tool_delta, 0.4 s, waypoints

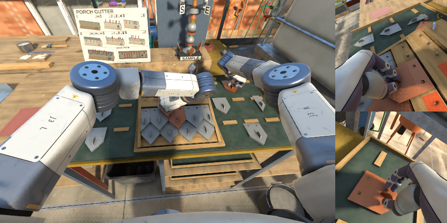R 392 510 653, 5 98 20, 99 -6 8, 20, tips 15 29 124, 24 64 126, 6 64 125, -10 40 66, -21 39 59. L -2 459 427, -10 94 33, 99 7 11, 0, tips 15 -39 124, 24 -52 126, 6 -53 125, -10 -43 56, -22 -41 51. Base. Camera 558, 0 76 65, 100 0 0

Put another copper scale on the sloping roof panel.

R499500503501501500501t500500499i500500500m500500500r500500500l501500499 L499500505500500500500t502483494i497510496m499507496r501501500l501501501 B500500500
